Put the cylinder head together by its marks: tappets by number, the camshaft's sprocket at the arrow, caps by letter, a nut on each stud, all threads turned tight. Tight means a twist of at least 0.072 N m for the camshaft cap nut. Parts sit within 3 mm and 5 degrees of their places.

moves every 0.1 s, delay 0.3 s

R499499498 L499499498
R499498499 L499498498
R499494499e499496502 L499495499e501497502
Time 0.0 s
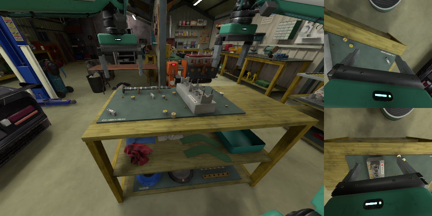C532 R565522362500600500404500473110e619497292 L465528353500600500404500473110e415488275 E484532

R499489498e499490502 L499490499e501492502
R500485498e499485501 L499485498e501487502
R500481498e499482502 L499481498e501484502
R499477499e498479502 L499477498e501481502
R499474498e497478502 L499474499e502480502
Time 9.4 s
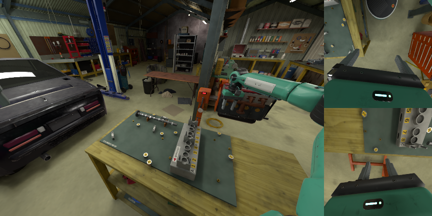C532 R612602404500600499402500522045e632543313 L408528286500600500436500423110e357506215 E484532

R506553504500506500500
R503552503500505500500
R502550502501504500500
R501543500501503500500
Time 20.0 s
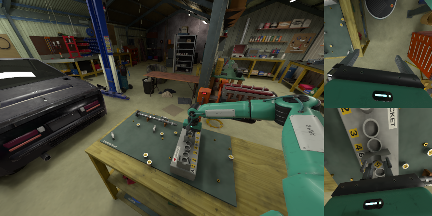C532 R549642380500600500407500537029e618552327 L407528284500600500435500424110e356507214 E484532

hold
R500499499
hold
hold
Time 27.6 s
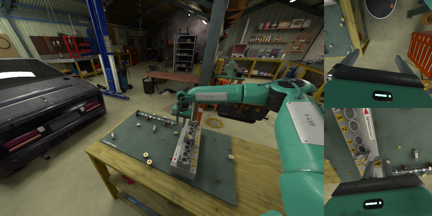C532 R532616379500600501407500537029e609539330 L407528284500600500435500424110e356507214 E484532

R509538491
R503532496
R501521498e497505504
R501511499
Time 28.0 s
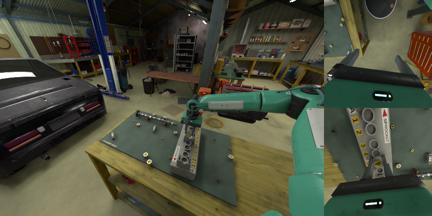C532 R543625369500600500407500537029e620543324 L407528284500600500435500424110e356507214 E484532

R500504499
R500502499
R500500499
hold
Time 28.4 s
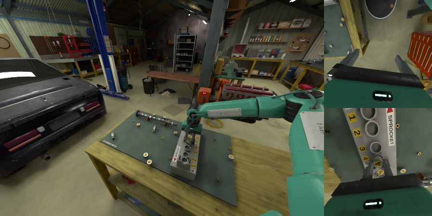C532 R544635368500600500407500537029e620547325 L407528284500600499435500424110e356507214 E484532

hold
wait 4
R500501499
R501503500
R501504500
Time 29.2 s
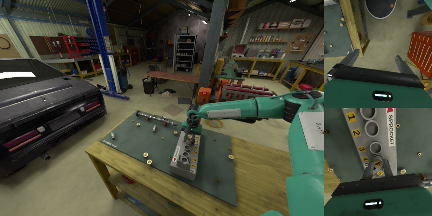C532 R544636368500600500407500537029e620547325 L407528284500600500435500424110e356507214 E484532

R501504500
R500504499
R500504499
R500504499
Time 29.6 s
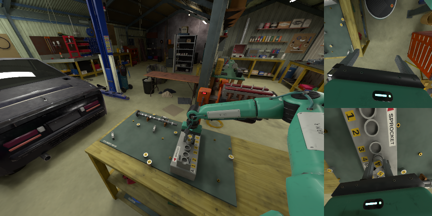C532 R544638369500600500407500537029e619548325 L407528284500600500435500424110e356507214 E484532

R500504499
R500504499
R500504499
R500503499
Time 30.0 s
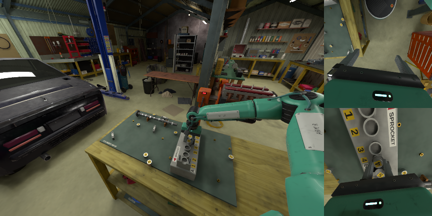C532 R544640369500600500407500537029e619549326 L407528284500600500435500424110e356507214 E484532

R501502499
R501501499
hold
hold
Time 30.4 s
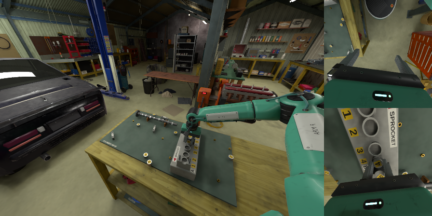C532 R544642369500600500407500537029e619549326 L407528284500600500435500424110e356507214 E484532

hold
R500501499500500500511
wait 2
R501499499
R501495499
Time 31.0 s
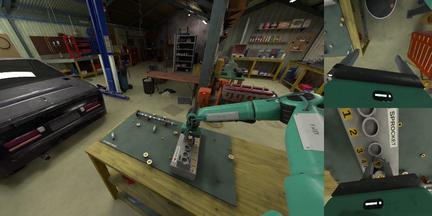C532 R544642369500600500407500537029e619550326 L407528284500600500435500424110e356507214 E484532

R500489499
R501477499
R502464498
R510458496e511486488
